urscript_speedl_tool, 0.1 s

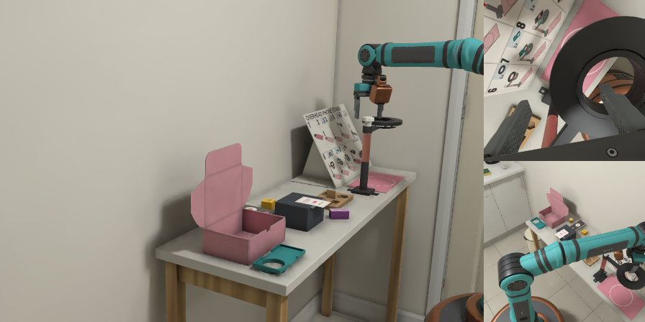R 483 294 1964, 0 100 -1, 98 0 22, 81. Camera 558, 0 24 97, 100 -2 0

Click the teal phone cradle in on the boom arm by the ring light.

speedl(in_tool([-0.099, -0.058, -0.110, 0.00, 0.08, 0.17]), a=5)
rq_move(67)
